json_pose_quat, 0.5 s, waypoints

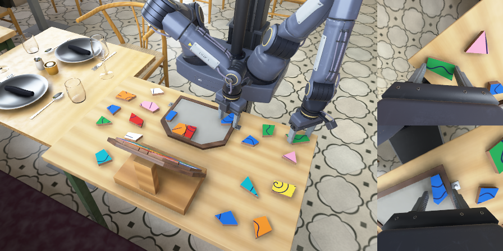R 315 124 25, -1 0 -100, 25 97 0, 60. L 259 389 18, 0 0 -100, 79 -62 0, 70. Base. Camera 1048 374 789, -60 -35 -72, -50 87 -1
{"right": {"position": [0.315, 0.124, 0.025], "rotation": [0.004, -0.128, -0.992, 0.001], "gripper": 0.060}, "left": {"position": [0.259, 0.389, 0.018], "rotation": [0.002, 0.900, 0.436, -0.001], "gripper": 0.070}, "base": [0.000, 0.000, 0.000]}

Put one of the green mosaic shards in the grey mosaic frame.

{"right": {"position": [0.330, 0.098, 0.055], "rotation": [0.004, -0.179, -0.984, 0.002]}, "left": {"position": [0.258, 0.372, 0.058], "rotation": [0.001, 0.931, 0.364, -0.002], "gripper": 0.061}}
